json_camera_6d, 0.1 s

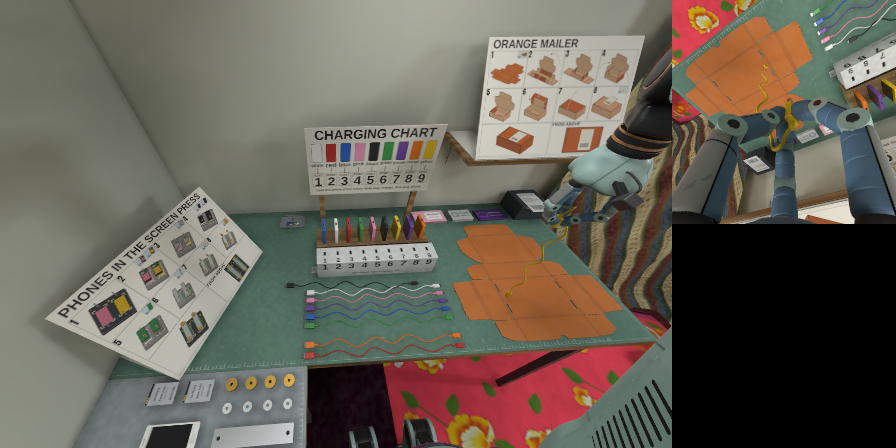R 447 -11 469, 2 68 73, -55 -60 58, 2, tips 0 -4 145, 14 8 143, -5 4 145. Base. Camera 695, 0 -71 -71
{"arm": {"position": [0.447, -0.011, 0.469], "rotation": [-0.833, 0.416, -0.365, -0.553, -0.600, 0.579], "gripper": 0.002, "thumb": [0.000, -0.004, 0.145], "index": [0.014, 0.008, 0.143], "middle": [-0.005, 0.004, 0.145]}, "base": [0.000, 0.000, 0.000]}

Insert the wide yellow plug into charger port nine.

{"arm": {"position": [0.483, -0.021, 0.482], "rotation": [-0.833, 0.422, -0.357, -0.552, -0.598, 0.582], "gripper": 0.024, "thumb": [0.000, 0.019, 0.129], "index": [-0.011, -0.007, 0.125], "middle": [0.023, -0.013, 0.119]}, "base": [0.000, 0.000, 0.000]}
